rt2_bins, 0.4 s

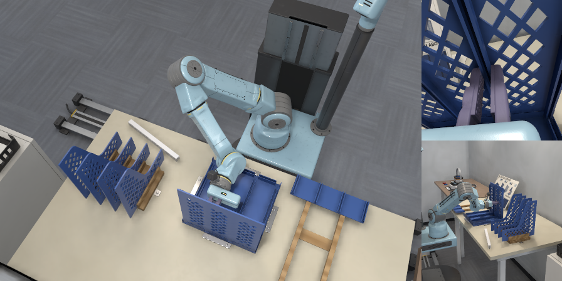R 552 -67 141, 100 -1 1, -1 -100 -1, 10. Base. Camera 912 112 1252, -47 -21 -86, -40 92 -1

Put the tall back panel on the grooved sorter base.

0 128 128 128 127 128 128 162 128 128 128
